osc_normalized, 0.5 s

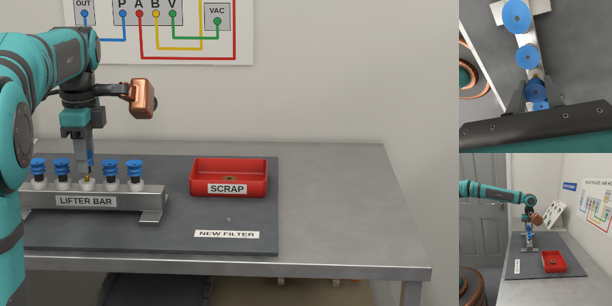R 626 279 114, 0 0 -100, 93 35 0, 31. Camera -323 -476 616, 84 39 -38, 42 -91 -1

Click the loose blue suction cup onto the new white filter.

[-0.004, 0.001, -0.062, 0.000, 0.000, 0.000, 0.61]
